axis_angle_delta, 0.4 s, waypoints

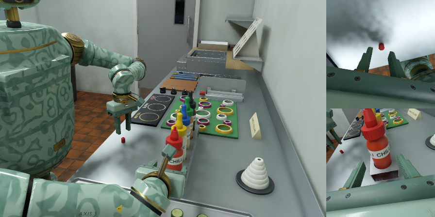R 554 -76 985, 0 95 -31, 100 0 -1, 72. L 311 171 939, 0 -1 -100, -50 -87 1, 36. Base. Camera 666 -598 1387, -23 89 -39, 97 26 2

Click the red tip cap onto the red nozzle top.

right position: 0.0 0.0 0.0; rotation: 0.03 0.62 0.79 0.1
left position: -0.1 -0.3 -4.0; rotation: -0.25 -0.60 0.76 0.6
base: 0.0 0.0 0.0
